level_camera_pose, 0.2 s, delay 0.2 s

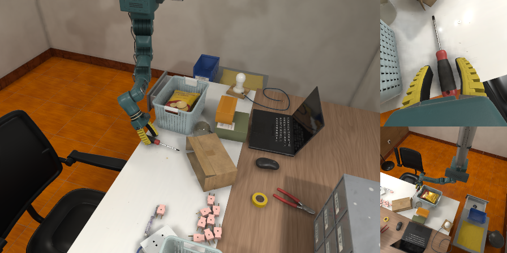R -149 982 1020, 52 81 -28, -39 -7 -92, 55. Base. Camera 1439, 3 66 75, 100 -4 0
R463746505552581472461493408055 B500500500

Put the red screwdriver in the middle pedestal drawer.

R463745505552581472461493408013
